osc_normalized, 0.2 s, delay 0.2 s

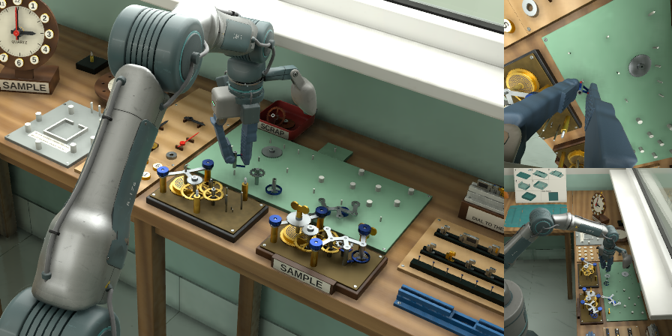R 674 -31 37, 0 0 -100, 58 -81 0, 17. Base. Camera -617 -439 934, 79 24 -56, 32 -95 5

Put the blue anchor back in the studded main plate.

[-0.197, -0.043, 0.084, 0.000, -0.003, 0.184, 0.76, 0.000, 0.000, 0.000]
